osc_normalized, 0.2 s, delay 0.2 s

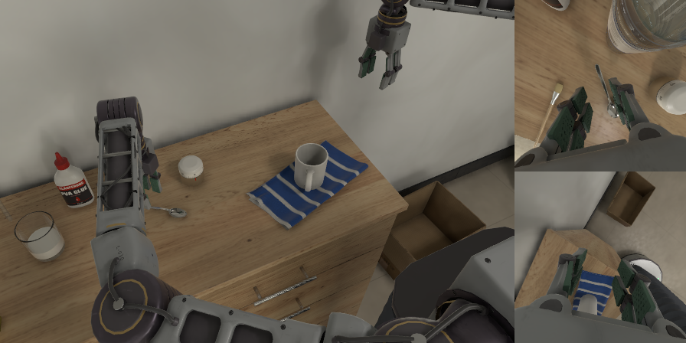R 700 -200 1058, 0 0 -100, -96 -29 0, 55. L 679 439 936, -1 0 -100, 71 -70 0, 40. Camera 2 458 1707, 61 -27 -75, -42 -91 -1

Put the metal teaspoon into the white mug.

[0.000, 0.000, 0.000, 0.000, 0.000, 0.000, 0.02, 0.044, 0.020, -0.124, -0.001, 0.000, 0.043, 0.57]
